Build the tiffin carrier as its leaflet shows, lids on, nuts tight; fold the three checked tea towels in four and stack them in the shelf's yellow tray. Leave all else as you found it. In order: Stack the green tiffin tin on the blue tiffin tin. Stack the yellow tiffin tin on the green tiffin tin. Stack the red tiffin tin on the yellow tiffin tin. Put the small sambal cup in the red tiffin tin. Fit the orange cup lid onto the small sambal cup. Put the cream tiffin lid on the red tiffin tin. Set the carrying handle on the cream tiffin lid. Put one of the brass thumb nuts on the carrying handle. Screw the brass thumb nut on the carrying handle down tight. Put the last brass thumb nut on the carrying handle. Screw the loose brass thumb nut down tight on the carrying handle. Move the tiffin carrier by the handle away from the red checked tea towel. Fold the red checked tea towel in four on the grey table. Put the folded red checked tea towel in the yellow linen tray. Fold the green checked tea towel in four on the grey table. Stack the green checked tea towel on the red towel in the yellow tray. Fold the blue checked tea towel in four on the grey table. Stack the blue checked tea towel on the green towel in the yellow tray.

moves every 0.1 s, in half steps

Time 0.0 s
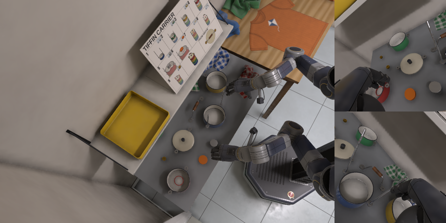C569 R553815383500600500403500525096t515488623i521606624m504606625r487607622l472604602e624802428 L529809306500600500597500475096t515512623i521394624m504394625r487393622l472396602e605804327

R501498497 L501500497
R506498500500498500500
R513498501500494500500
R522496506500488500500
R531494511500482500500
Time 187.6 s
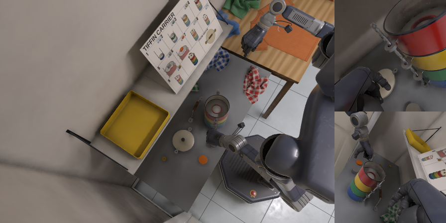C569 R564778425490599491425486435025t515520624i515574625m506544574r490540566l478539560e653750416 L518838331500600500583500444044t515494625i515413626m507456574r490460566l479461559e588769256

L502498496500500500500
hold
Li500499500
Lt500502500i501496500m499500504
Lt500507500i503490500m499495523
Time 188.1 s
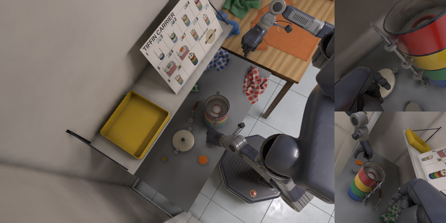C569 R564778425490599491425486435025t515520624i515574625m506544574r490540566l478539560e653750416 L519837330500600500583500444046t515495625i516411626m506457577r490460566l479461559e588769256

Lt500513499i506488500m498471544
Lt500516498i506488499m498446544
Li506490498m498447527
Lm503465507
Lm503484500
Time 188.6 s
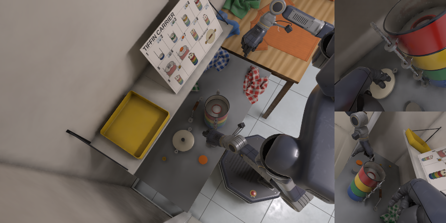C569 R564778425490599491425486435025t515520624i515574625m506544574r490540566l478539560e653750416 L519837330500600500583500444096t515512623i524395624m505399625r490460566l479461559e588769256

Li500499500
Lm501496500
hold
hold
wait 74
L499512499t500494501i500502501m500503500
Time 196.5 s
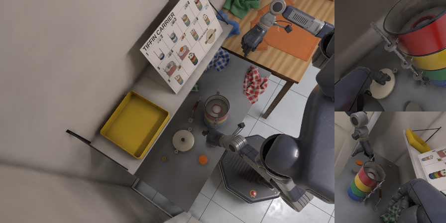C569 R564778425490599491425486435025t515520624i515574625m506544574r490540566l478539560e653750416 L519837330500600500583500444096t515512623i524394624m506394625r490460566l479461559e588769256

L499526499t500484501i500511501m500511500
L500538497t500484501i500511501m500513500
L501544499t500488500i500512500m500512500
L501546499t500498500m500501500
L500548497t500493500i500503500m500504500
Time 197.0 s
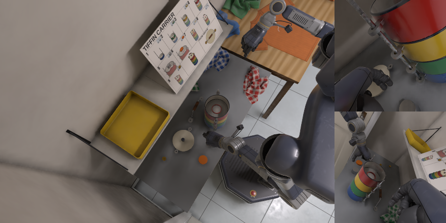C569 R564778425490599491425486435025t515520624i515574625m506544574r490540566l478539560e653750416 L518848331500600500583500444072t515495624i523409625m506407625r490460566l479461559e587771258

L500548497t500499500i500504500m500505500
L499546499m500504500
L500540497t500499500i500501500m500501500
L500534497500498500500t500500501i501500500m500501500
L501528499t500500501i500501500m500502500
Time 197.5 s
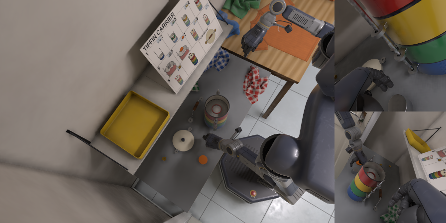C569 R564778425490599491425486435025t515520624i515574625m506544574r490540566l478539560e653750416 L518860331500600500583500445066t515492624i524412625m506411625r490460566l479461559e585773262

L501522499500500500500t500501500i500502500m500503500
L500520497t500495499m500502500
L500518497t500500499
Lt500501500
L502502496
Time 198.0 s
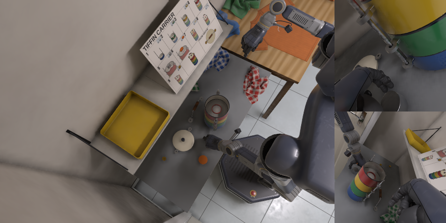C569 R564778425490599491425486435025t515520624i515574625m506544574r490540566l478539560e653750416 L518865331500600500583500445063t515492624i524414625m506413625r490460566l479461559e583774265

hold
hold
Lt500496500i500504500m500504500
Li500505500m500505500
Lt500496500i500505500m500505500
Lt500496500i500505500m500505500
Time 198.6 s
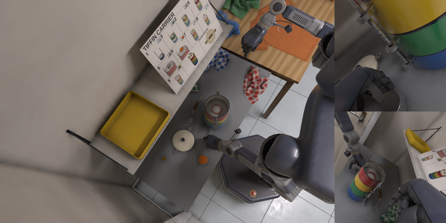C569 R564778425490599491425486435025t515520624i515574625m506544574r490540566l478539560e653750416 L518865331500600500583500445058t515490624i524417625m506417625r490460566l479461559e583774264

Lt500496500i500505500m500505500
Lt500496500i500505500m500505500
Lt500496500i500505500m500505500
Lt500496500i500505500m500505500
Lt500496500i500505500m500505500
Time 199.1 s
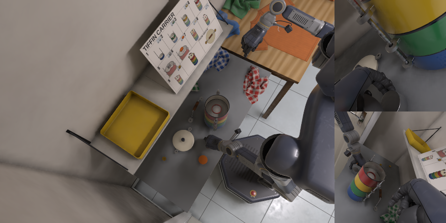C569 R564778425490599491425486435025t515520624i515574625m506544574r490540566l478539560e653750416 L518865331500600500583500445045t515484625i524425625m506425625r490460566l479461559e583774264

Lt500496500i500505500m500505500
Lt500501500i500502500m500505500
Lt500497500i500502500m500501500
Lt501487498i499505499m500504499r500500498l500499499
Lt501478496i499509498m500507498r500500497l500500497
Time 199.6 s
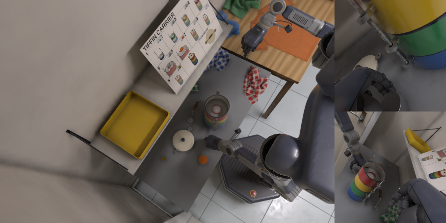C569 R564778425490599491425486435025t515520624i515574625m506544574r490540566l478539560e653750416 L518865331500600500583500445038t515482625i524429626m506429626r490459565l479461559e583774264

Lt502477494i499511497m500509496l501500497
Lt502477495i499513497m500511496r500500497l501499497
Lm500512496r500500497l501499497
hold
Lm499511497r500500497l500500498
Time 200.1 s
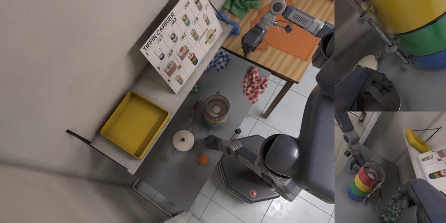C569 R564778425490599491425486435025t515520624i515574625m506544574r490540566l478539560e653750416 L518865330500600500583500445037t515481624i524429625m507430625r490460560l479460554e583774264

L500498500
L500486500r500499497l500499498
L500472497500498500500
L500458494
L500442494500496500500r500499498l500499499
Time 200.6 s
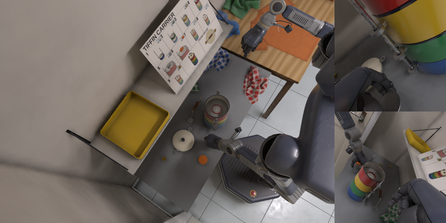C569 R564778425490599491425486435025t515520624i515574625m506544574r490540566l478539560e653750416 L518858331500600500584500445037t515481624i524429625m506430625r490459557l479459552e585773262

L500426497
L500416497500496500500
L499412496500494500500
L499410496500494500500
L499410496501496499500
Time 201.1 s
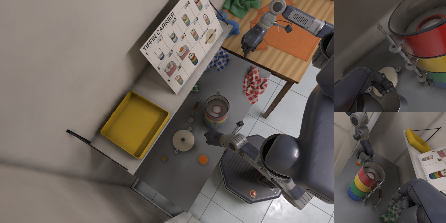C569 R564778425490599491425486435025t515520624i515574625m506544574r490540566l478539560e653750416 L518834330500600500586500450037t515481624i524429625m506430625r490458556l478459551e590769258

L499410496500496500500e504492486
L499410496500494500500e500496492
L500410497500494500500
L502410496500496500500
L499410499500494500500
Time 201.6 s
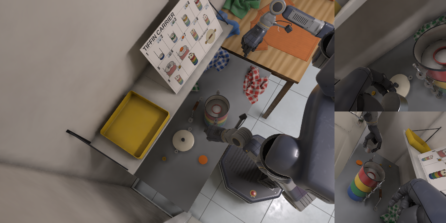C569 R564778424490599491425486435025t515520624i515574625m506544574r490540566l478539560e653750416 L518809330500600500589500454037t515481624i524429625m506430625r490458556l478459551e590768256

L501416513500492500500
L502428533500490500500
L507454558500488500500
L510478577499488499500
L510494585499488499500
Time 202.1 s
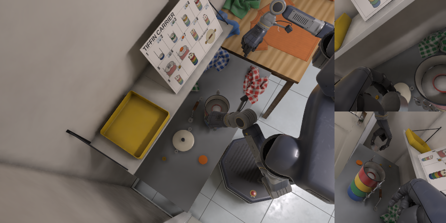C569 R564778424490599491425486435025t515520624i515574625m506544574r490540566l478539560e653750416 L519796344500600500593500463037t515481624i524429625m506430625r490458556l478459551e574777266

L511498587500486500500
L512500586501486499500
L513502583501488499500
L510516569501490499500
L509530551500492500500
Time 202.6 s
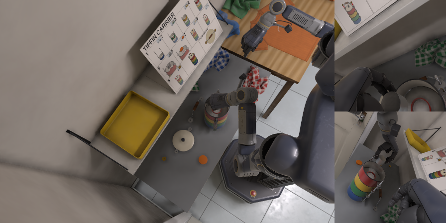C569 R564778425490599491425486435025t515520624i515574625m506544574r490540566l478539560e653750416 L522799366500600500597500474037t515481624i524429625m506430625r490458556l478459551e546780286

L505540530
L504544510503498500500
L501544499
L500542497
L500542497
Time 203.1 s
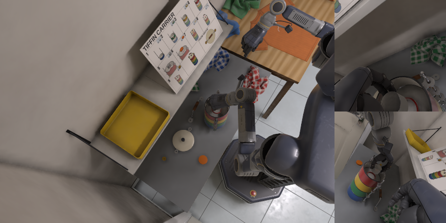C569 R565778424490599491425486435025t515520624i515574625m506544574r490540566l478539560e653750416 L523811370500600500597500476037t515481624i524429625m506430625r490458556l478459551e547780287

L500540497
L500534497
L500526497
L502514496
hold
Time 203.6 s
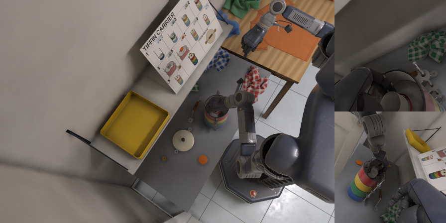C569 R564778425490599491425486435025t515520624i515574625m506544574r490540566l478539560e653750416 L523818370500600500597500476037t515481624i524429625m506430625r490458556l478459551e549780284

hold
hold
L499502499
L497506500t503477494m500511496r499499500
L497508500
L500508500
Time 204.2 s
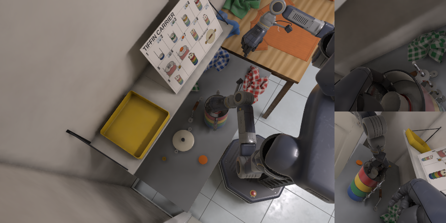C569 R564778425490599491425486435025t515520624i515574625m506544574r490540566l478539560e653750416 L522820370500600500597500476037t515481624i524429625m506430625r490457556l478459551e549780284

L500510497
L502510496
L502510496
L500508497
hold
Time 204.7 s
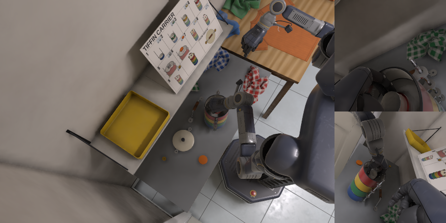C569 R564778425490599491425486435025t515520624i515574625m506544574r490540566l478539560e653750416 L522822370500600500597500476037t516481624i524429625m506430625r489457556l478458551e549780284

hold
L500500497t502482497i498509498m500508498
L499498499t500494499i499503499m500503499
Lt500501500i500499500m500499500
Lt500502500i501498500m500498500
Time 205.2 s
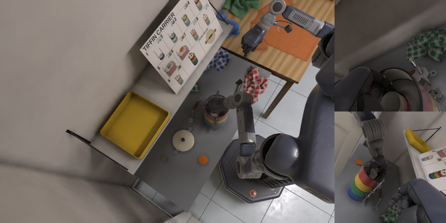C569 R564778425490599491425486435025t515520624i515574625m506544574r490540566l478539560e653750416 L522822370500600500597500476040t515483624i524428625m506429625r489457556l478458551e549780284

Lt500503500i500497500m500497500
Lt500504500i500496500m500496500
Lt500507500i500491500m500490500r500501502l500500503
Lt500504500i500492500r500502506l500501503
Lm500493500r500501504l501502506
Lm500496500
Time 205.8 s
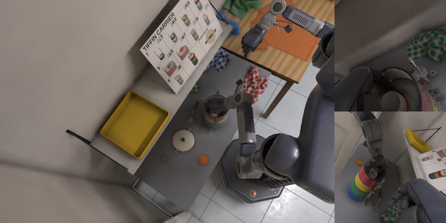C569 R565778425490599491425486435025t515520624i515574625m506544574r490540566l478539560e653750416 L522822370500600500597500476056t515489624i524418625m506419625r490459561l478460555e549780284

L500500497m500496500r500500502l500500503
Ll500500502
L500496497r500500502
L500486497r500500502
L499472499r500500502l501500501
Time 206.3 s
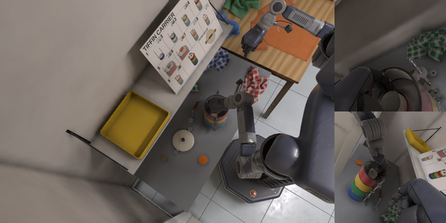C569 R564778425490599491425486435025t515520624i515574625m506544574r490540566l478539560e653750416 L523821370500600500597500476057t515489624i524418625m506417625r490459563l478460558e549780284

L500458497r500500502
L502444496i500499500m500501500
L502438496r500501501
L500436494t500501500i500499500
L494440478500504500500i500499500r500501501
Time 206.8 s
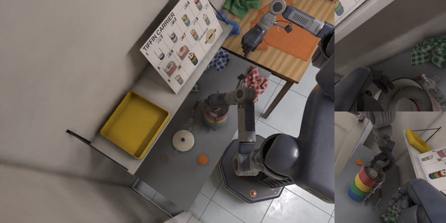C569 R564778425490599491425486435025t515520624i515574625m506544574r490540566l478539560e653750416 L522806370500600501597500476058t515489624i524417625m506416625r490460565l479460559e546779288

L488448460500506500500t500502500i500498500m500499500
L481472434500508500500
L476492417500512500500m500498500
L475502409500514500500m500499500
L475502409500512500500t500502500i500499500m500498500
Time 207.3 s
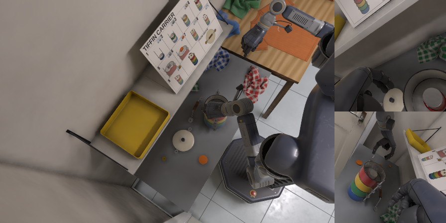C569 R564778424490599491425486435025t515520624i515574625m506544574r490540566l478539560e653750416 L517800352501600501594500467061t515491624i524415625m506415625r490460566l479460559e562780274

L475502412500512500500m500499500
L475506412499514501500i500498500m500498500
L475516412499514501500t500501500m500499500
L476526417500512500500t500502500i500498500m500498500
L477540424500512500500m500499500
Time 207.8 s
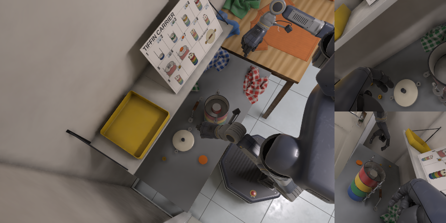C569 R564778425490599491425486435025t515520624i515574625m506544574r490540566l478539560e653750416 L510803329501600500590499456065t515493624i524413625m506413625r490460566l479460559e586772264

L480554432499510501500i500498500m500499500
L485570444499508501500m500499500
L488580457500506500500t500501500
L490584468500506500500m500499500
L493586474t500502500i500499500m500499500
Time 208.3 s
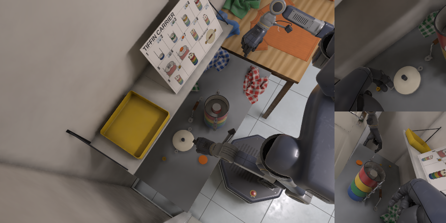C569 R564778424490599491425486435025t515520624i515574625m506544574r490540566l478539560e653750416 L505822316501600500586499449068t515494624i524412625m506412625r490460566l479460559e593768261

L493588477501504501500t500501500
L493586477501504501500t500501500m500499500
L493584477500504500500t500501500
L494582478500504500500i500499500m500499500
L495572480
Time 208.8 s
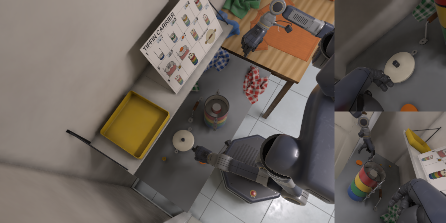C569 R564778424490599491425486435025t515520624i515574625m506544574r490540566l478539560e653750416 L503844311501600500584499446070t515496624i524411625m506411625r490460566l479460559e588770260

L497560481
L496544487499502501500
L498530491
L500514494
hold
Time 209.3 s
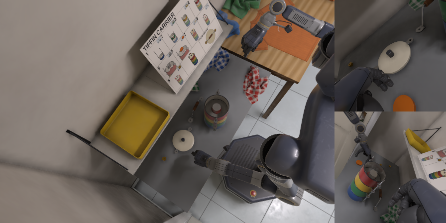C569 R564778424490599491425486435025t515520624i515574625m506544574r490540566l478539560e653750416 L502857307500600500583499445071t515496624i524410625m506410625r490460566l479460559e584772260

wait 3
L500500500
hold
L501500499
hold
hold
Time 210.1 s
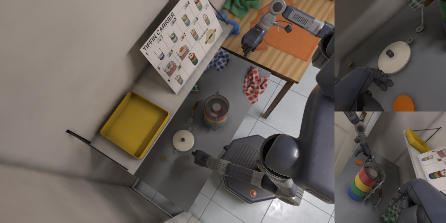C569 R564778424490599491425486435025t515520624i515574625m506544574r490540566l478539560e653750416 L502857307500600499583499445071t515496624i524410625m506410625r490460566l479460559e585772260

L501508499
L500520500503502500500
L499528499
L499532499t500499500
L499528499i500501500m500501500
